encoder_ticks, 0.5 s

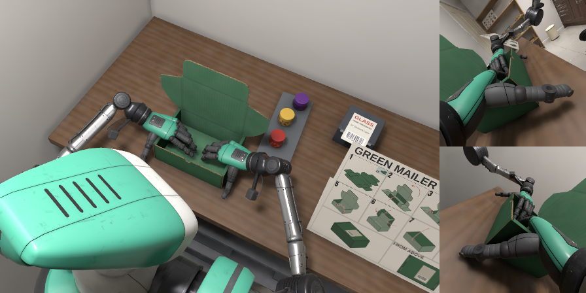R joints 42 32 -40 95 93 -64 -59, 481 -3 12, 3 40 -91, 2 91 40, 90, tips 92 -12 93, 21 93 125, 4 93 125, -13 80 121, -27 83 110. L joints 27 34 -13 98 95 -80 -69, 471 132 15, 5 -42 -91, -4 91 -42, 95, tips 109 4 74, 22 -106 124, 4 -106 125, -13 -79 123, -27 -81 111. Torso joints 213. Base. Camera -80 -235 1124, 48 20 -85, 45 -89 5
2526,2407,1596,3132,3109,1325,1374,90,92,-12,93,21,93,125,4,93,125,-13,80,121,-27,83,110,2350,2439,1895,3158,3132,1135,1267,95,109,4,74,22,-106,124,4,-106,125,-13,-79,123,-27,-81,111,213,0,0,2048

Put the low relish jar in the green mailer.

2566,2443,1631,3207,3127,1282,1465,91,91,-12,93,21,93,125,4,94,125,-13,80,122,-27,83,110,2384,2476,1931,3223,3166,1096,1358,94,108,4,75,22,-106,125,4,-107,125,-13,-81,122,-31,-85,110,213,0,0,2048
